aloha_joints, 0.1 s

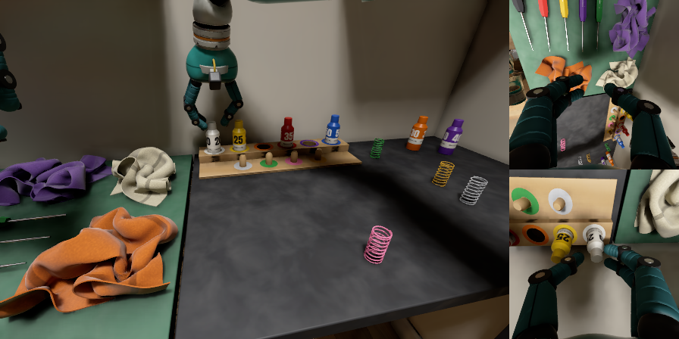R joints 96 31 -64 63 67 -78 -39, 667 -53 97, 30 4 -95, -1 100 4, 28, tips 0 -23 146, 12 22 146, -12 22 146. L joints 115 73 -88 132 -101 73 84, 445 160 183, 34 -2 -94, 94 -6 34, 30, tips 0 24 145, 12 -24 146, -12 -23 146. Torso joints 430. Base. Head -14 29. Camera 191 -22 232, 85 -22 -48, -25 -97 0
[2.012, 1.282, -1.544, 2.312, -1.766, 1.282, 1.459, 0.24, 0.000, 0.024, 0.145, 0.012, -0.024, 0.146, -0.012, -0.023, 0.146, 1.674, 0.545, -1.125, 1.094, 1.161, -1.362, -0.675, 0.23, 0.000, -0.023, 0.146, 0.012, 0.022, 0.146, -0.012, 0.022, 0.146, 0.430, 0.000, 0.000, 0.000, -0.248, 0.499]

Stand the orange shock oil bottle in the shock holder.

[2.012, 1.282, -1.544, 2.312, -1.766, 1.282, 1.459, 0.24, 0.000, 0.024, 0.145, 0.012, -0.023, 0.146, -0.012, -0.023, 0.146, 1.683, 0.555, -1.118, 1.110, 1.167, -1.379, -0.671, 0.22, 0.000, -0.023, 0.145, 0.012, 0.022, 0.146, -0.012, 0.022, 0.146, 0.430, 0.000, 0.000, 0.000, -0.248, 0.499]
